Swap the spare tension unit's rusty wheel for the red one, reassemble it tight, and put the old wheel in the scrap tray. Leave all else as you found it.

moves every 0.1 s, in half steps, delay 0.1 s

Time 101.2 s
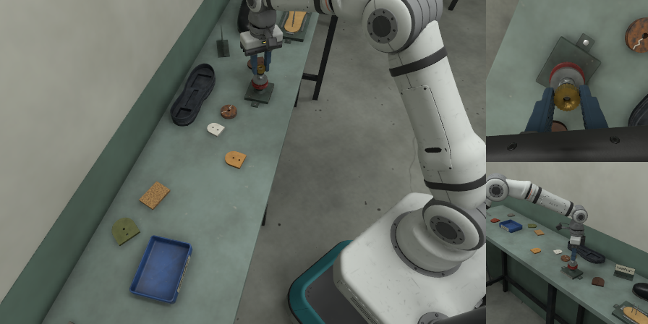C556 R511659447501600500405501468028e565574377

R500500500502616501500
R500500500502618501491
R500500500500620500500
R500500500500620500500
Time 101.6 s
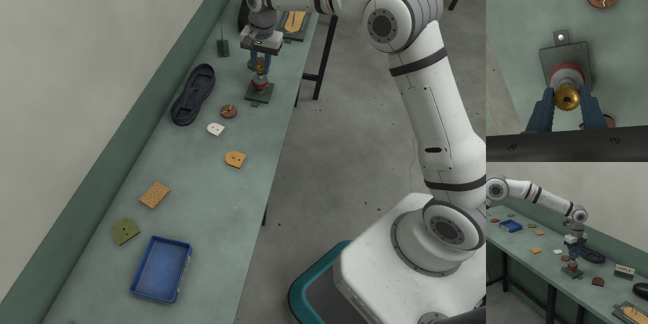C556 R511659447500600500406500535028e565574377

R500500500500620500500
R500500500501618498500
R500500500503618499500
R500500500503618499500
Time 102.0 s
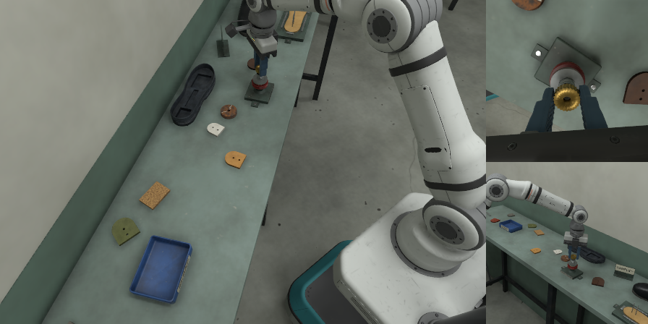C556 R511659447500600500472500596028e565574377

R500500500500618500500
R500500500502620501500
R500500500502620501500
R500500500502618501500
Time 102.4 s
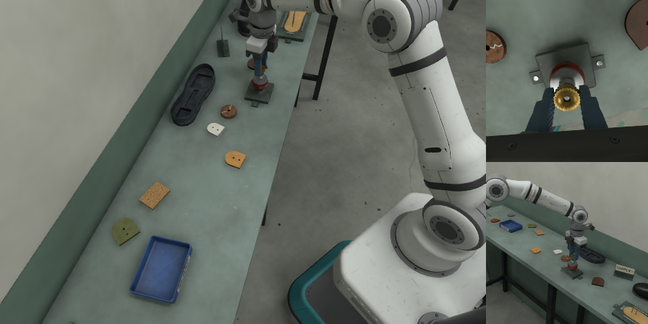C556 R511659447500600500551500586028e565574377

R500500500500618500500
R500500500501620498500
R500500500501620498500
R500500500503618499500
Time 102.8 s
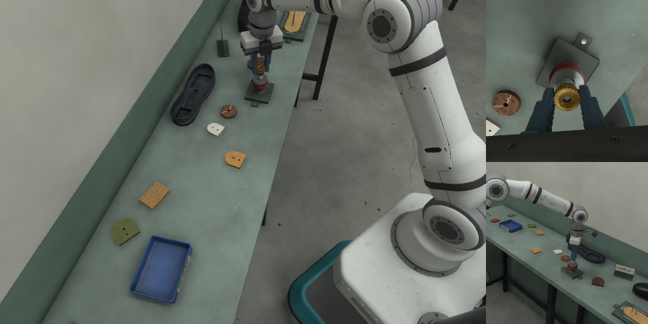C556 R511659447500600500595500531028e565574377

R500500500503618499500
R500500500501618498500
R500500500500620500500
R500500500500620500500
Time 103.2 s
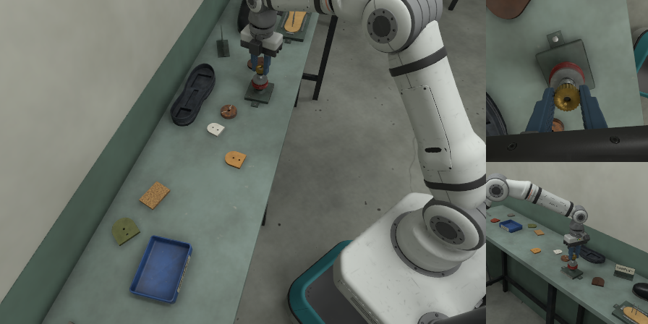C556 R511659447500600500582500443028e565574377

R500500500501618498500
R500500500503618499500
R500500500503618499500
R500500500502620501500
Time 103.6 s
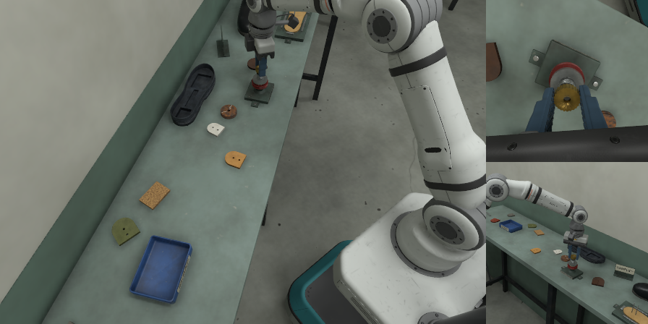C556 R511659447500600500514500401028e565574377

R500500500502620501500
R500500500502612501500
R500500500500572500500
R500500500500530500500
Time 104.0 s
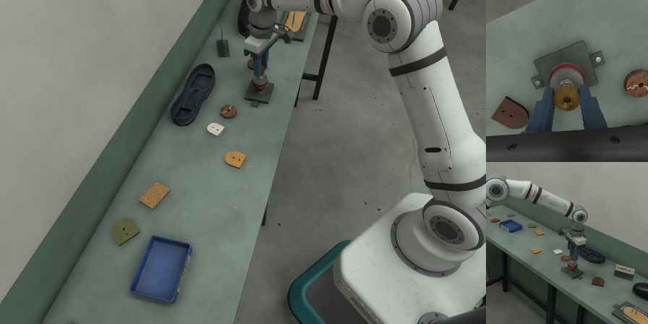C556 R511660447500600500440500420028e565574377

hold
hold
R500500500500490500510
R500500500500472500508
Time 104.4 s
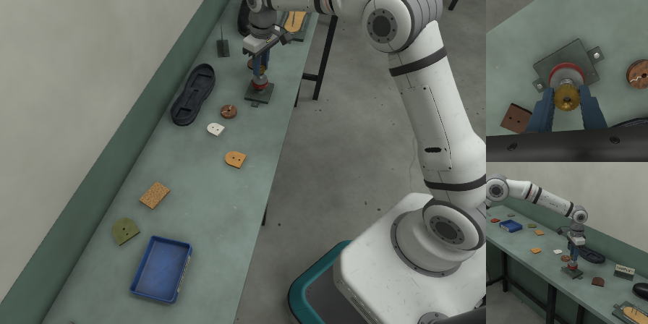C556 R511660447500600499436500424028e565574377

R500500500500436500500
R500500500500404500500
R500498500500386500500
R500498500500382500500
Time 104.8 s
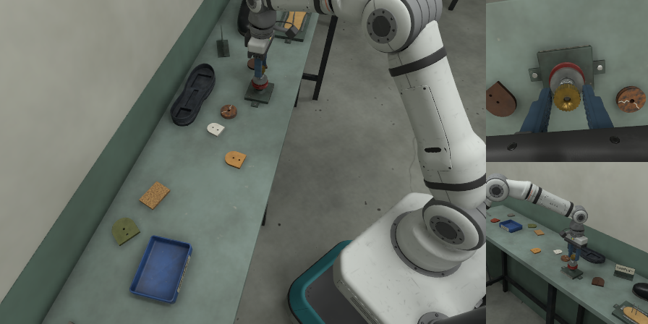C556 R511660447500600500479500402036e565574377

R500498500500382500500
R500500500498382499500
R500500500498382499500
R500500500497380501500
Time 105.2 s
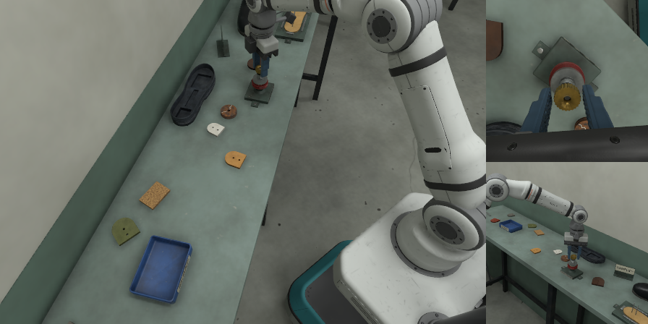C556 R511659447501600500557500418036e565574377

R501500498499380502500
R503500499499382502500
R500500500500382500500
R500498500500382500500
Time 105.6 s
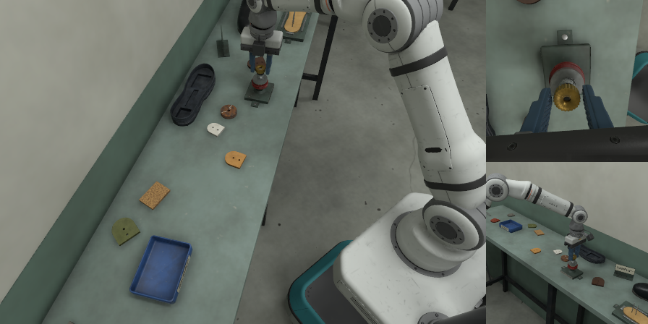C556 R511660447500600500597500476036e565574377

R500498500498380499500
R500498500498382499500
R500500500500382500500
R500500500500382500500
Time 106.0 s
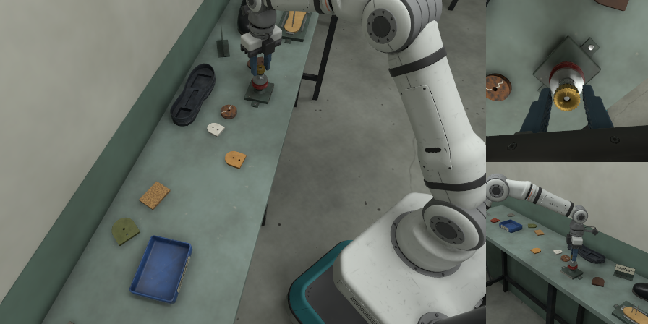C556 R511659447500600500578500563036e565574377

R501500498500380500500
R500500500498380499500
R500500500498382499500
R500498500499382502500
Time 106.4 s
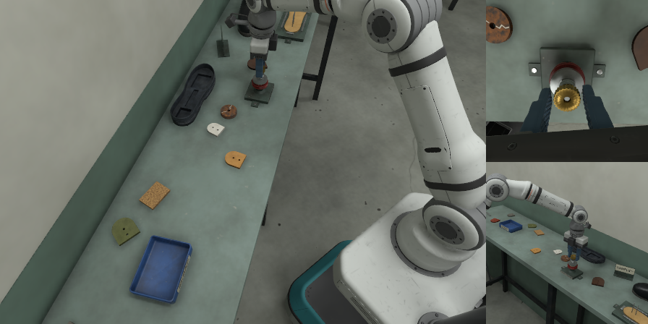C556 R511660447501600500506500600036e565574377

R500500500499382502500
R500500500500382500500
R500500500500380500500
R501500498500380500500
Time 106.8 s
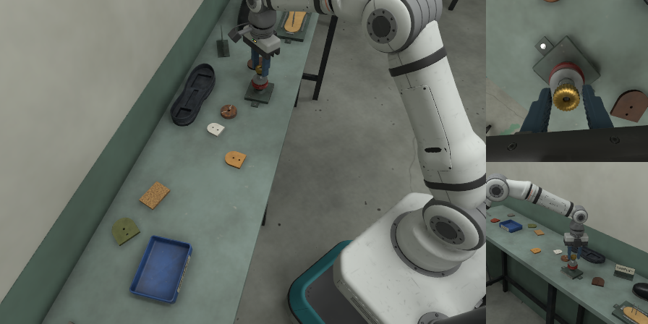C556 R511660447500600500431500573036e565574377

R503498499500382500500
R500498500498382499500
R500500500498382499500
R500500500499390502484
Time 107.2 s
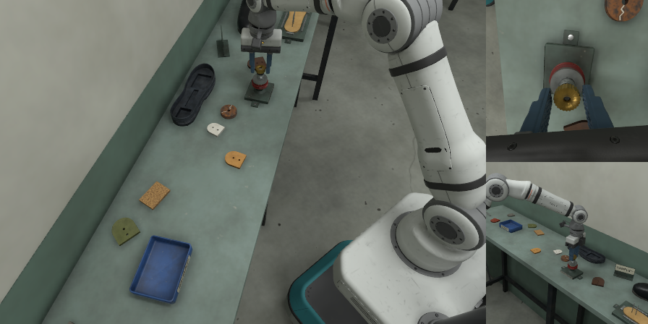C556 R511659447500600500400500509036e565574377

hold
R500498500500496500500
R500500500501556498500
R500500500500596500500
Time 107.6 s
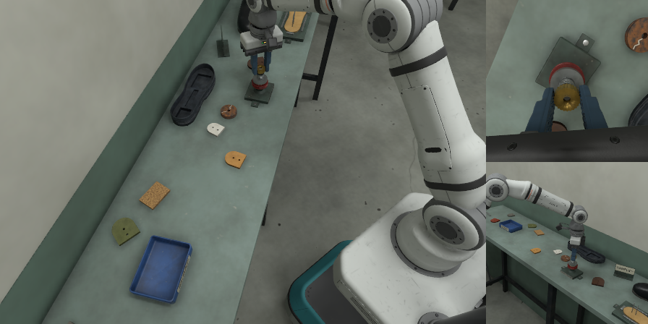C556 R511660447500600500405500469028e565574377

R500500500502616501500
R500500500501620498500
R500500500501618498500
R500500500500618500500
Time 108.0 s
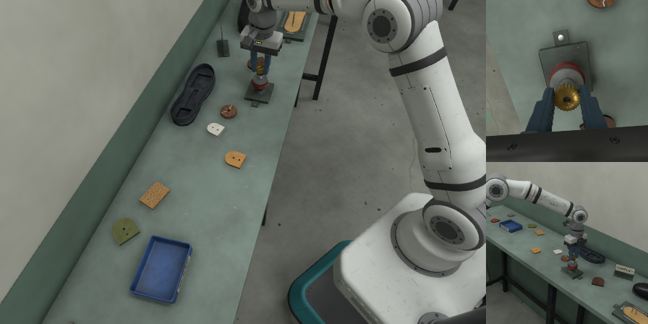C556 R511660447500600500411500545028e565574377

R500500500500618500500
R500500500501620498500
R500500500501620498500
R500500500503618499500
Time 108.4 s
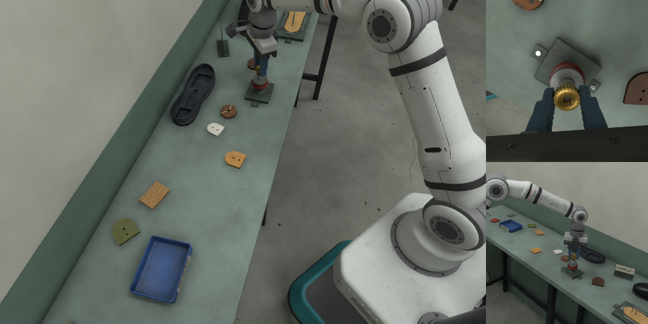C556 R511660447500600500472500596028e565574377

R500500500502618501500
R500500500502618501500
R500500500500620500500
R500500500500620500500
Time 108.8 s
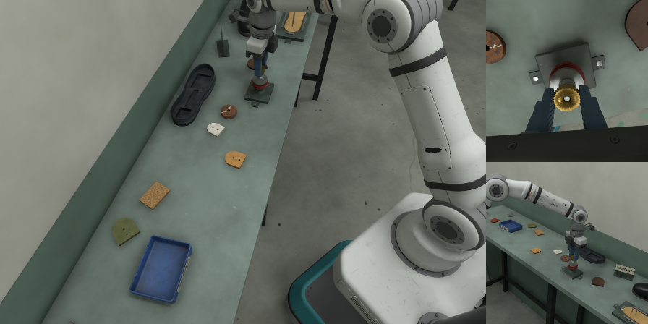C556 R511660447500600500551500586028e565574377

R500500500502620501500
R500500500503618499500
R500500500501618498500
R500500500501618498500
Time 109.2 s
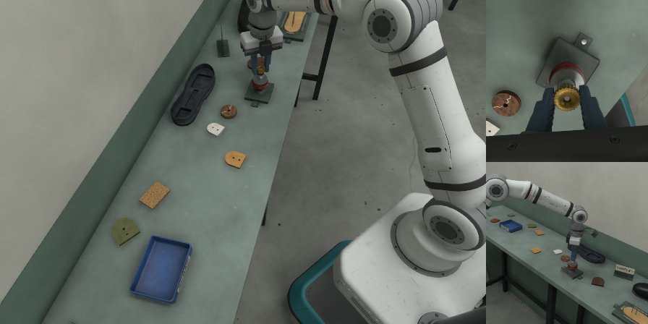C556 R511660447500600500598500521028e565574377

R500500500501620498500
R500500500503620499500
R500500500503618499500
R500500500501618498500
